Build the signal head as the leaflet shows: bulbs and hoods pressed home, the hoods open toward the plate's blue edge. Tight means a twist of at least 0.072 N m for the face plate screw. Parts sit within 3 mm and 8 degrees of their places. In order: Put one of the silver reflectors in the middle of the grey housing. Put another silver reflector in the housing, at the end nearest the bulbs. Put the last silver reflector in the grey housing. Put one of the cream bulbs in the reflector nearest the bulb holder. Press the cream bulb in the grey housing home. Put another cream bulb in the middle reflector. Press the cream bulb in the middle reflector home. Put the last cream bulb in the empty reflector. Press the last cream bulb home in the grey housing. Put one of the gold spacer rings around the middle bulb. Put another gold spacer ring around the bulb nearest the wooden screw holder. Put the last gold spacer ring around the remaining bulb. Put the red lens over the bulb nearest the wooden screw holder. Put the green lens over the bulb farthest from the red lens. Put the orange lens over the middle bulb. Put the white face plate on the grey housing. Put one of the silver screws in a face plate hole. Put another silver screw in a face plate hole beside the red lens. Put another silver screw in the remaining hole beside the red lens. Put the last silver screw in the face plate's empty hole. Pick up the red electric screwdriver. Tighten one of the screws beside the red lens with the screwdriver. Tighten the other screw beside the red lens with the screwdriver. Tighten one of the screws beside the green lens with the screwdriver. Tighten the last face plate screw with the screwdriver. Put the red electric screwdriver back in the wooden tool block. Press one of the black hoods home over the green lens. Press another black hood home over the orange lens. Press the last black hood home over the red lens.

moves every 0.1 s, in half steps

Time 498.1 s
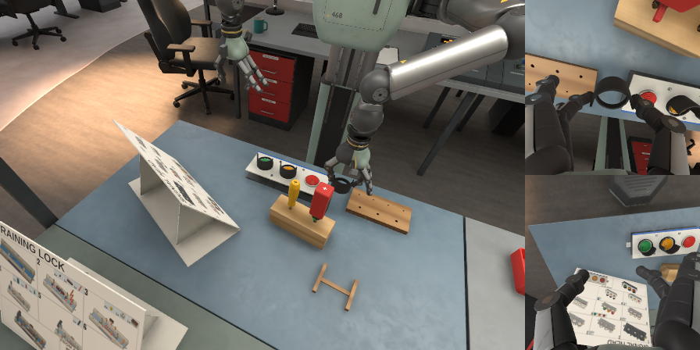C547 R479609455500600500589499454070t500455645i523600631m500543647r477601631e450519520 L565654392500600499405500532052t500536644i523418643m500466646r477422645e632546396

L417478579502518499500
L421488569501516502500
L439508553501512502500
L460526537500508500500
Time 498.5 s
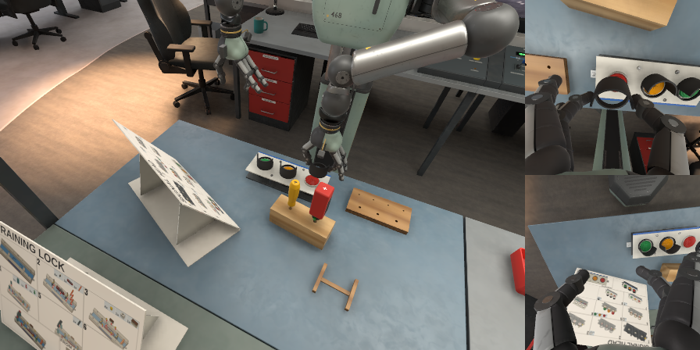C547 R479609455501600500589499454070t500455645i523600631m500543647r477601631e450519520 L550654405500600499409500542052t500536644i523422645m500466646r477422645e616547398

L480534520500506500500
L494534506
L501522502
hold
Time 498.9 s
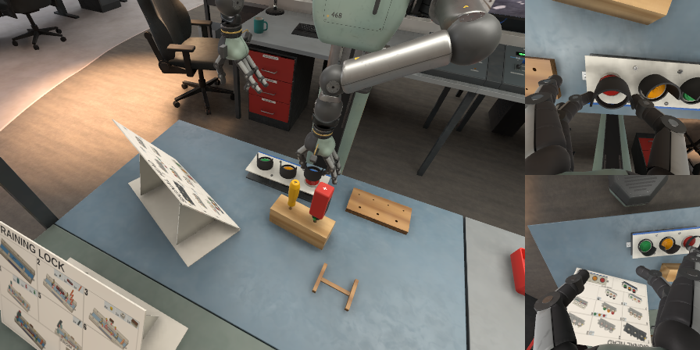C547 R479609455500600500589499454070t500455645i523600631m500543647r477601631e450519520 L548660407500600499410501544052t500536644i523422645m500466646r477422645e611551399

hold
hold
hold
hold
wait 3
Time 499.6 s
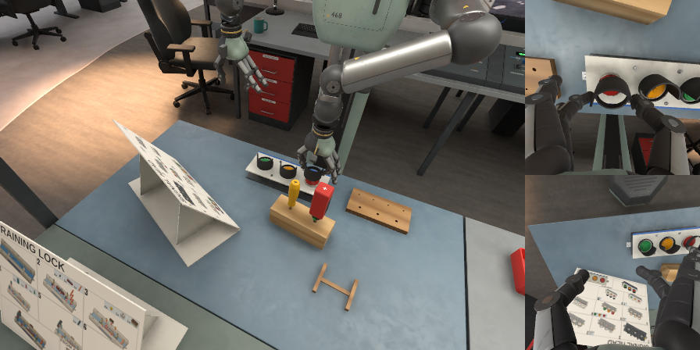C547 R479609455501600500589499454070t500455645i523600631m500543647r477601631e450519520 L548660407500600499410500544052t500536644i523422645m500466646r477422645e611551399

L503506498502504499500
L506516494502508496500
L505520497501506497500
L502520499500504500500
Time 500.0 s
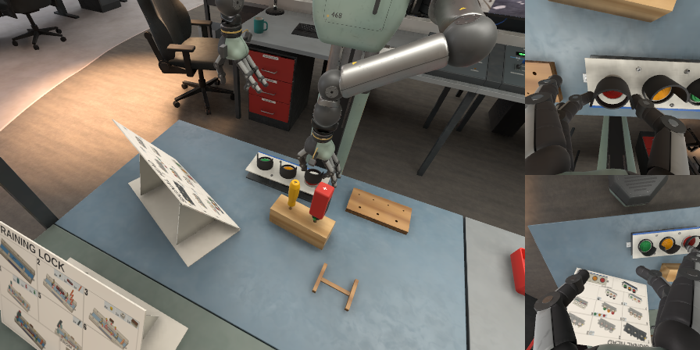C547 R479609455501600500589499454070t500455645i523600631m500543647r477601631e450519520 L548663406502600500412502547052t500536644i523422645m500466646r477422645e610553399

L503516501500502500500
L503510501
L503508501
L503510501
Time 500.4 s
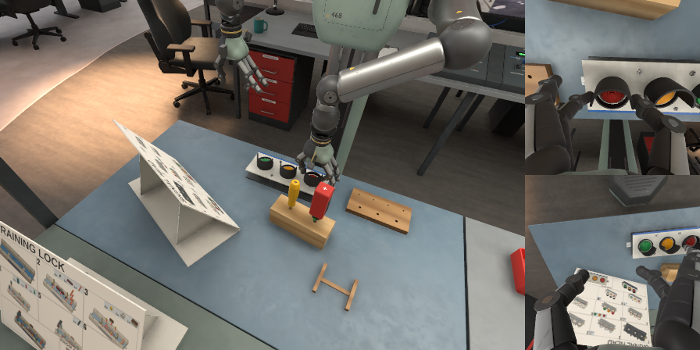C547 R479609455500600500589499454070t500455645i523600631m500543647r477601631e450519520 L548666406502600501412502548052t500536644i523422645m500466646r477422645e609555400

R503498501 L503510501
L503510501
hold
hold
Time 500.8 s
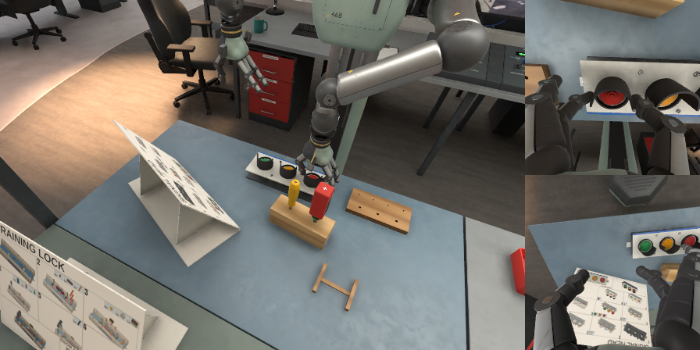C547 R479609455500600500589499454070t500455645i523600631m500543647r477601631e450519520 L548667406502600501412502548052t500536644i523422645m500466646r477422645e609556400

hold
L503508501
L503514501
L504518500
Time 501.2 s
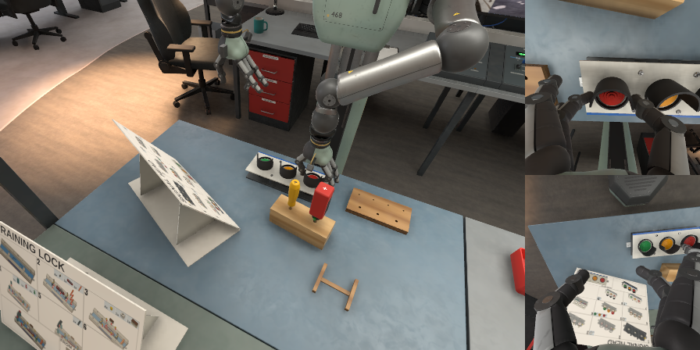C547 R479609455500600500589499454070t500455645i523600631m500543647r477601631e450519520 L548668406502600500412502548052t500535644i523422645m500466646r477422645e609556400

L504522500
L504526500
L504530500
L505534497
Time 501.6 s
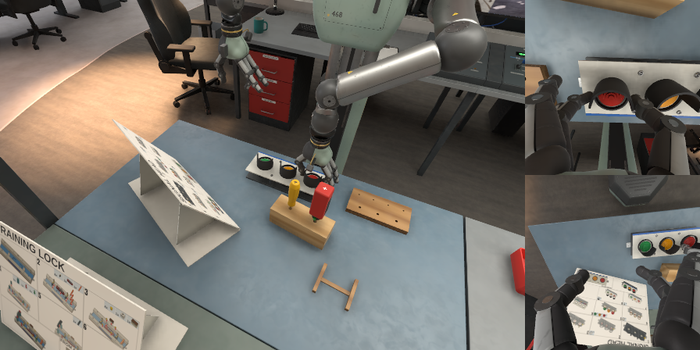C547 R480609455500600499589499454070t500455645i523600631m500543647r477601631e450519520 L548669406502600500412502548051t500534643i523422645m500465646r477422645e608557400

L505538497
hold
L508526505
Lm500555471
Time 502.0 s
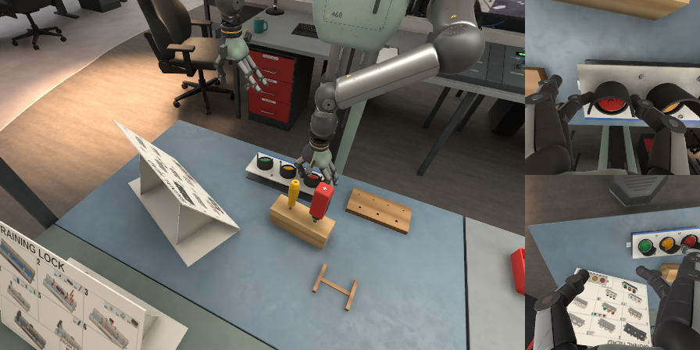C547 R479609455500600500589499454070t500455645i523600631m500543647r477601631e450519520 L548670405502600500412502548050t500534643i523422645m500466645r477422645e608558400

hold
L508522505
L508516505
L508508505
L508502505
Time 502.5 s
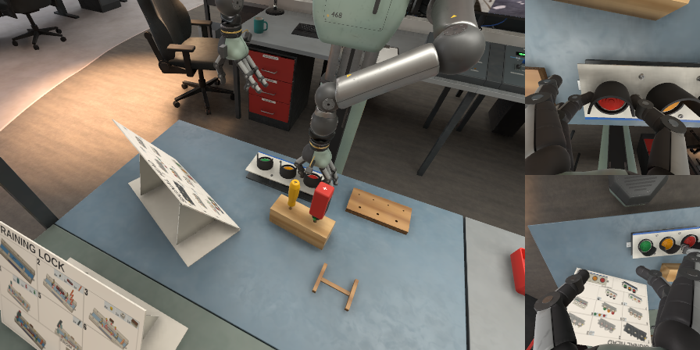C547 R479609455500600500589499454070t500455645i523600631m500543647r477601631e450519520 L548670405502600500412502548050t500534643i523422645m500466645r477422645e608558400

L508496505e496492500
L508492505
L508490505
hold
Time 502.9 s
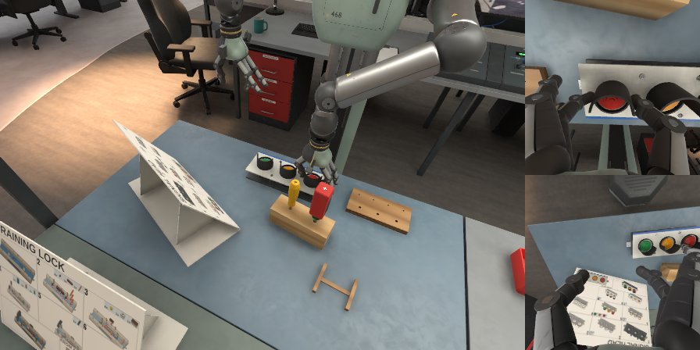C547 R479609454501600500589499454070t500455645i523600631m500543647r477601631e450519520 L548670405502600500412502548050t500535644i523422645m500467645r477422645e608556400

L506490506
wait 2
L506496506t500479495m500531490
L506500506t500499500m500501500
L506500506t500501500m500500501
